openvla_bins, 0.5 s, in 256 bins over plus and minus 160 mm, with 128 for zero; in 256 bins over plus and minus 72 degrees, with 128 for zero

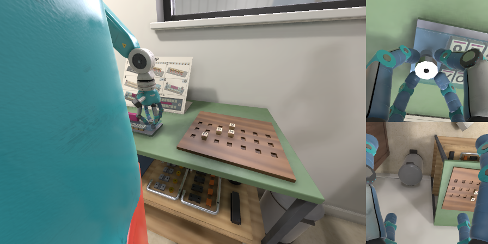R 377 -106 -57, 0 87 50, -50 -43 75, 126, tips 0 -73 123, 72 0 123, 0 72 123, -72 0 123. L -124 -7 488, 0 86 50, -79 31 -52, 29, tips 0 21 123, 20 0 123, 0 -22 123, -22 0 122. Base. Head 60 30. Camera 290, 0 -87 -50

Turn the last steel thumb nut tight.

128 128 128 128 128 128 255 128 128 128 128 128 128 128 128 128 128 128 128 128 128 129 128 41 77 73 128 128 128 128 128 128 128 129 128 130 128 128 128 128 128 128 128
